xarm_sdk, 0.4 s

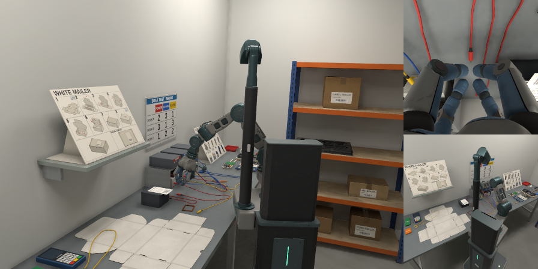R 361 468 88, 12 31 -94, -42 88 24, 18, tips 0 -19 157, 18 0 157, 0 19 158, -19 0 158. Base. Camera -1463 371 731, 98 -1 -20, 0 -100 3
arm.set_servo_cartesian([361.1, 467.9, 88.1, 165.9, 13.7, -158.0])
arm.set_gripper_position(96)
arm.move_thumb(0.0, -18.5, 157.4)
arm.move_index(18.3, 0.0, 157.4)
arm.move_middle(0.0, 18.6, 157.6)
arm.move_ring(-18.8, 0.0, 157.5)
base.move(0.0, 0.0, 0.0)

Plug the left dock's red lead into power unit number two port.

arm.set_servo_cartesian([361.2, 467.5, 82.8, 165.7, 14.1, -158.1])
arm.set_gripper_position(100)
arm.move_thumb(0.0, -19.2, 157.1)
arm.move_index(18.7, 0.0, 157.1)
arm.move_middle(0.0, 19.2, 157.3)
arm.move_ring(-19.4, 0.0, 157.0)
base.move(-0.1, 0.0, 0.0)
